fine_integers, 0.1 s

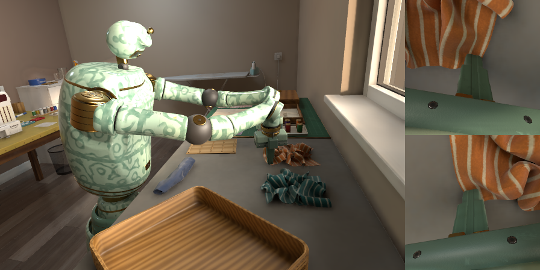R 649 0 15, 1 14 -99, 99 13 2, 0. L 667 168 15, 0 -12 -99, -98 18 -2, 0. Base. Camera 535 -936 454, -14 94 -33, 99 12 -8
64888,45,1469,-20122,-22935,-1661,0,66673,16823,1469,19553,-23498,1406,0,0,0,0

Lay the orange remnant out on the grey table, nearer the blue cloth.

65071,24,1745,-20154,-22963,-1461,1500,66801,16789,1689,19608,-23553,1177,1500,-8,-4,-1
